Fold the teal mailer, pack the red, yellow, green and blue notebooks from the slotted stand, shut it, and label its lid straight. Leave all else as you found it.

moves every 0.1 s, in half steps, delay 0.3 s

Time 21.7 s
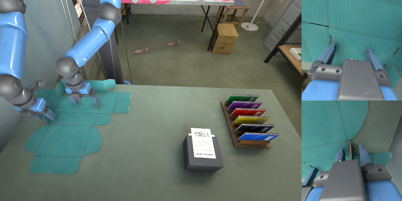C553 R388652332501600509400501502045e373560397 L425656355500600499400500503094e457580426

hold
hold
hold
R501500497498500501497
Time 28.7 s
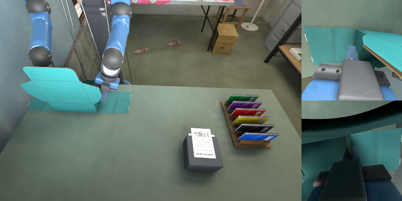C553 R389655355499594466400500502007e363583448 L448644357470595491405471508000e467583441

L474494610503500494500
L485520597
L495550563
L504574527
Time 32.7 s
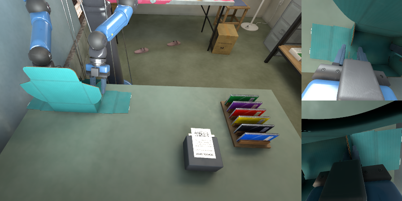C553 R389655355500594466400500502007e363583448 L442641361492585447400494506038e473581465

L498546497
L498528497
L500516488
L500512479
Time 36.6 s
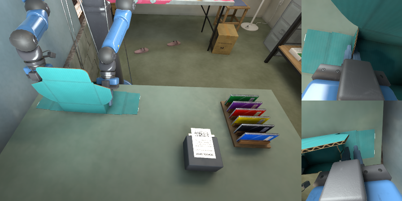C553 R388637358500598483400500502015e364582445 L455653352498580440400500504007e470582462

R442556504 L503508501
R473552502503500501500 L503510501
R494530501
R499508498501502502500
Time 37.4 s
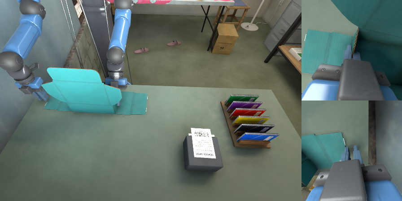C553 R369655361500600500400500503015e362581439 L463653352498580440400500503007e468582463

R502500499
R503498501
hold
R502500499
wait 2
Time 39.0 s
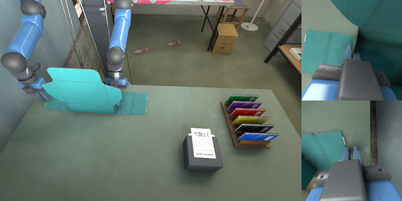C553 R370657363500600500400500505014e362582440 L463653352498580440400500504007e468582463

R509480499499498478500
R509480499501498469500
R515478498500500461500
R522474499498500453500
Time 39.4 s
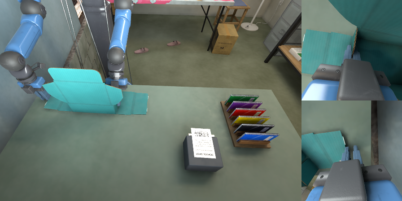C553 R371655362503600500400503505014e362582441 L464654352497580440400500504007e468582463

R532482500496500442500
R544500500498500434500
R550506499499500447500
R543496494
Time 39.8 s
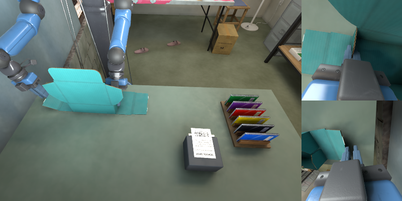C553 R373649362531595499405531504014e359582442 L464654352497580440400499504007e468582463

R535490496500500496500
R530490499
R528504500
R525524499
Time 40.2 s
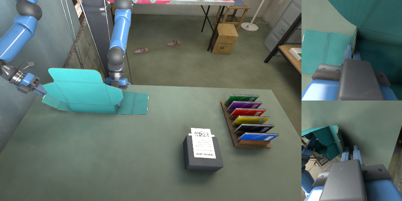C553 R382649362561579498421561504014e358581439 L464654352497580440400499504008e468582463

R520510498501500502500
R520474498500500504500
R527454498500500507500
R536454498500500507500
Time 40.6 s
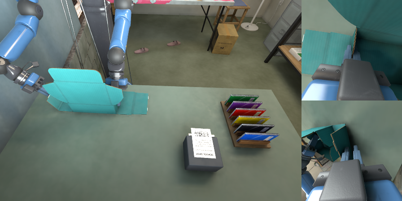C553 R387650362561579498421561504015e359581439 L464654352497580440400499504008e468582463

R531468498
R515486498
hold
hold
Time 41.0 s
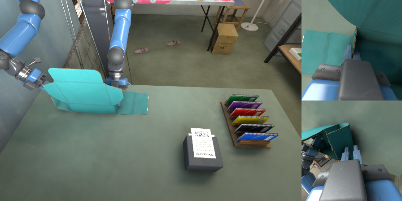C553 R393642362558582498418558504015e360582442 L464654352497580440400500504008e468582463

R500502500500500500537
hold
hold
hold
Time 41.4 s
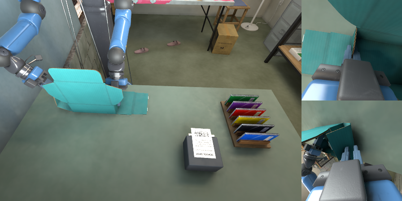C553 R395640361557582498418558504015e360582442 L464654352497580440400500504008e468582463

hold
hold
R508500498
R532494495
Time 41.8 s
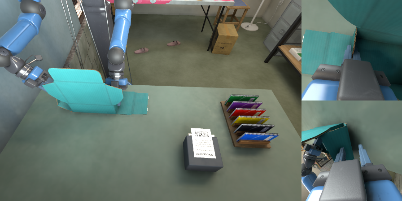C553 R395640361557582497418557504050e360582442 L464654352497580440400500504008e468582463

R556490493500498500500
R565494492
R564500495501500502500
R560502495500500504500
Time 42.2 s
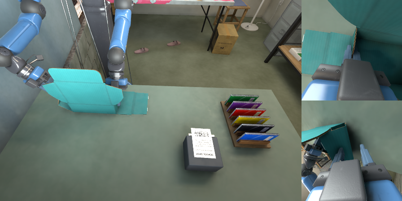C553 R398639361558582498418558504051e361582442 L464654352497580440400500504008e468582463

R553506495497500511500
R536514495484502532500
R519518493467504551500
R507520492453510558500
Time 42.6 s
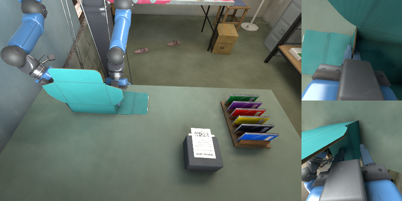C553 R412639360556583498417556503052e364581439 L464654352497580440400500504008e468582463

R497522488444514556500 L500510500500500500497
R488524484446516546500 L500510500500500500506
R481526483451514531500
R479534487463508517500
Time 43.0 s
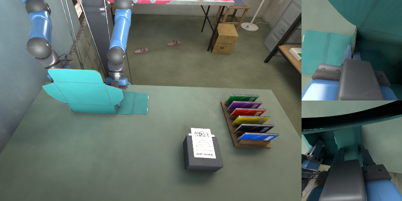C553 R417642359526594476403526498052e366582444 L464654352497580440400500504008e468582463

R480536493477504509500
R486524496489502504500
hold
hold
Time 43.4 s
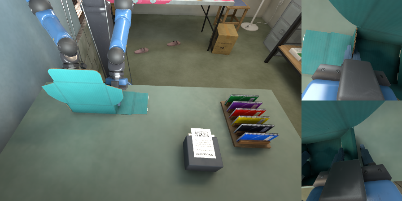C553 R414647356500582443400502503052e365583451 L464654352498580440400500504007e468582463

hold
R499502498
hold
hold
R499502498500500500460
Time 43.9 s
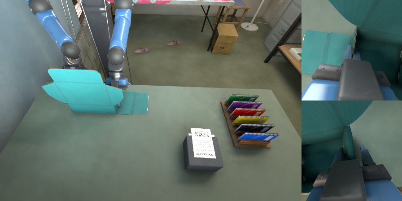C553 R412650356498579439400500503052e365583452 L464654352497580440400500504007e468582463

R499502498500500500460
R499502498501500502460
R499500498501500502463
hold
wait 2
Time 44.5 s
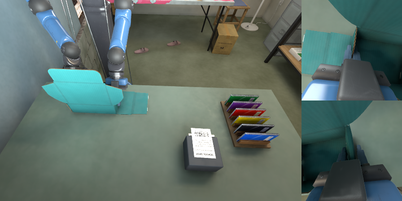C553 R412650356498579439400500503025e365583451 L464654352497580440400500504007e468582463

hold
R502498496501500506496
R498496497500500516500
R496496498500500521500
hold
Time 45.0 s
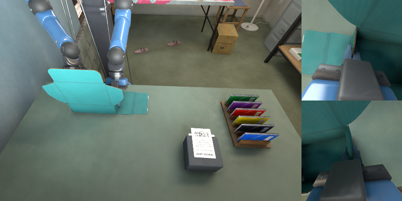C553 R412650356498579439400500504013e364583452 L464654352497580440400500504007e468582463

hold
hold
R497516499501502509508
R493532500
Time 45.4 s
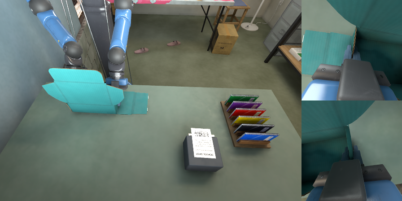C553 R411649356491579439400492503014e366583450 L464654352497580440400499504007e468582463

R490536499501504509500
R487546501
R487544501
hold
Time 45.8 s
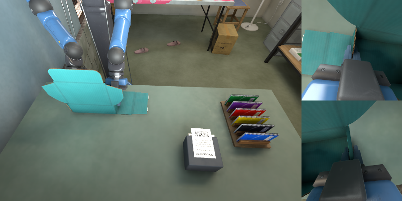C553 R411650356491578438400491503015e366583450 L464654352497580440400500504007e468582462

hold
hold
hold
hold
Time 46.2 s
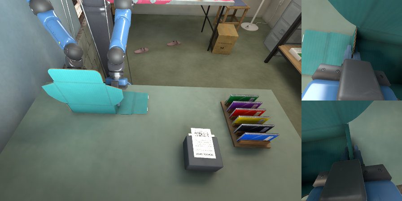C553 R411652356491580440400491503016e367582449 L464654352497580440400500504007e468582462

R487536498
R487538498
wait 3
R487540498
R486542496
R486542496
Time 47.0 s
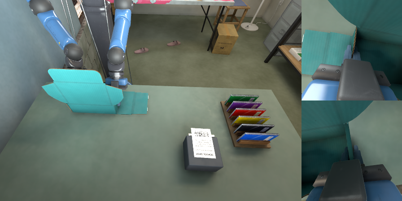C553 R411652356491580441400491503016e367582449 L464654352497580440400500504007e468582462

hold
R486538496
hold
hold
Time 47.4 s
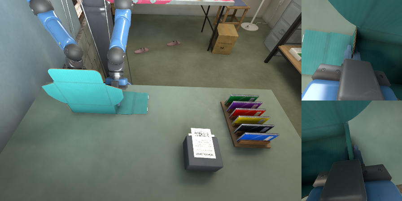C553 R411653357490581441401491504016e367582448 L464654352497580440400500504007e468582462

hold
hold
L501504495
hold
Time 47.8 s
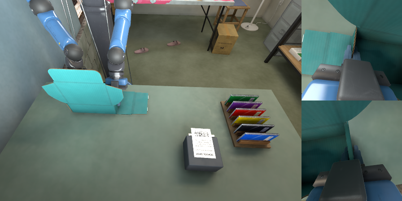C553 R411653357490581442400491503016e367582448 L464654352497580440400500504007e468582462

hold
hold
L500504496500500500510
L500504496500500500508
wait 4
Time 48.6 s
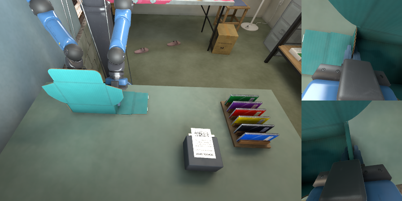C553 R411653357490581442400491503016e367582448 L464654352498580440400500504007e468582462

R488532495492502507500 L501494495
R494522497497502506500 L501468497
R498514497499502505500 L500440496
R498512497 L500426496
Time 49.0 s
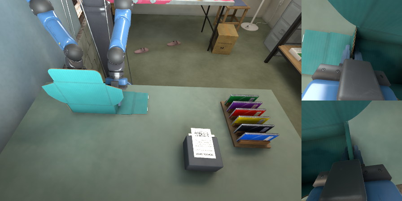C553 R411653357490581442401491503016e368582448 L464653352498580440400500504015e468582462

L511432498507500500500
R498512497 L537460504527500498500
L561486509545500497500
L575502514555500498500
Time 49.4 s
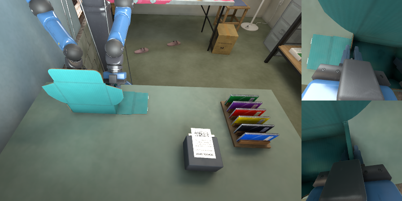C553 R411653357491582444400491503016e367583448 L464642352498580440400500504015e468582466

L587514514555500498500
L603528510549500497500
L612542506540500497500
L615552502530500499500
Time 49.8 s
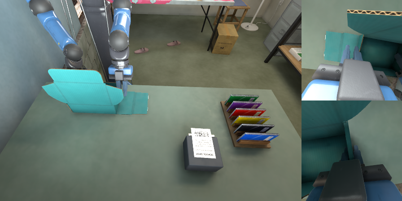C553 R411653357491582444400491503016e367582448 L475636355499594466400500504015e467583454

L598558501520500498500
L562564499511500498500
L530556499
L511530498
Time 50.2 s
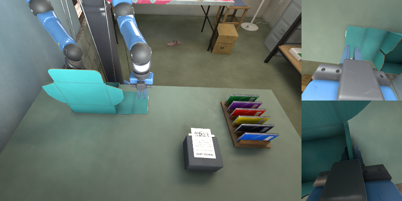C553 R411653357491582444400491503016e367582448 L498644356499600495400499504015e473582435

hold
L501502497
hold
L501506497
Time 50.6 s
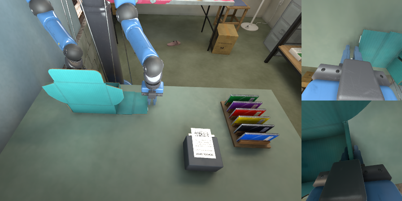C553 R411653357491582444400491503016e367582448 L507654357500600500400500504015e476580429

L498514501502498499500
L495518503
L493510500
L492502498
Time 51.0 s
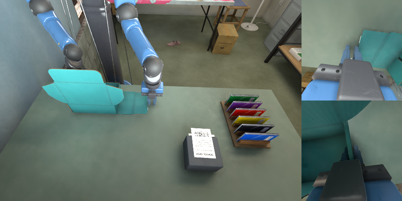C553 R411653357491582444400491503016e368582448 L506655356500600499400500504015e476580429

L490502499
L488502500
L488500500
L488496500501500506500
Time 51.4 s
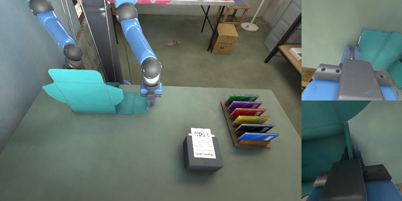C553 R411653357491582444400491503016e368582448 L506657357501600500400501503014e476581429

L488490500501500513500
L488484500500500521500
L487482501501500530500
L484480500502500538500
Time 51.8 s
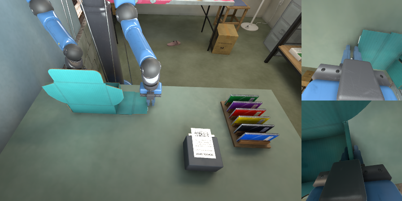C553 R411653357491582444400491503016e367582448 L505656357501600500400501503013e476581429

L478478501502500547500
L469482502503500556500
L457498502503500565500
L450508501502500559500
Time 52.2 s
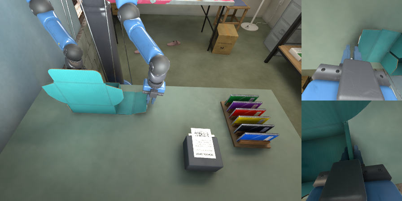C553 R411653357491582444400491503016e368582448 L504651357481598500402481503014e479580426

L456500500500500532500
L463494501
L468492500501500502500
L469498502
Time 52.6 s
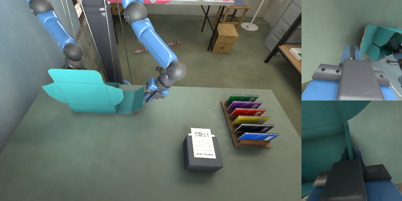C553 R411653357491582444400491503016e367582448 L496650357442581502419442503015e488576418

L475518501
L479520500500500500500
L483488498500500496500
L478462499499500491500
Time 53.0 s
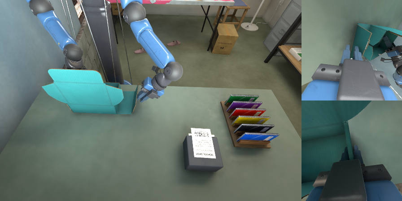C553 R411653357491582444400491503016e368582448 L490648357439579502421439502015e485577420

L468454500500500493500
L466462501500500496500
L481482499
hold
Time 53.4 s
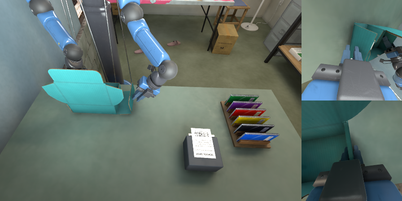C553 R411653357491582444400491504016e368582448 L485645357441581502419441503015e482578424

hold
L501502497501500502537
hold
hold
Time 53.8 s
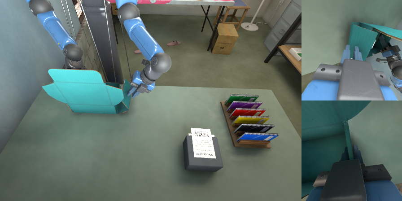C553 R411653357491582444400491503016e368582448 L481640358443582501418443503015e479580427

hold
hold
hold
L499500498
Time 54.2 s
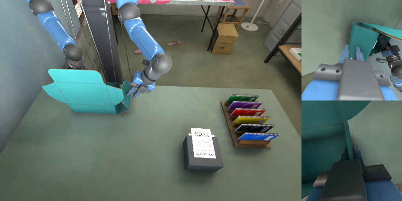C553 R411653357491582444400491503016e368582448 L481640358443582502418443503029e479580427

L483496498
L461492500
L447494501
L440500500
